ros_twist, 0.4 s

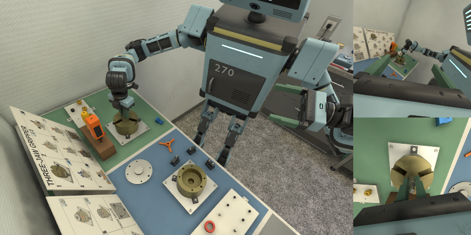R 446 -384 106, 0 0 -100, -5 100 0, 17. L 340 187 418, 16 -99 -7, -96 -17 23, 110. Base. Camera 854 134 771, -60 -33 -73, -53 84 5

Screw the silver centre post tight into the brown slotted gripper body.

right_twist: {linear: {x: 0.000, y: 0.001, z: 0.000}, angular: {x: 0.02, y: 0.01, z: -2.05}}
right_gripper: {position: 0.010}
left_twist: {linear: {x: 0.000, y: 0.000, z: 0.000}, angular: {x: 0.00, y: 0.00, z: 0.00}}
left_gripper: {position: 0.110}
cmd_vel: {linear: {x: 0.000, y: 0.000}, angular: {z: 0.000}}
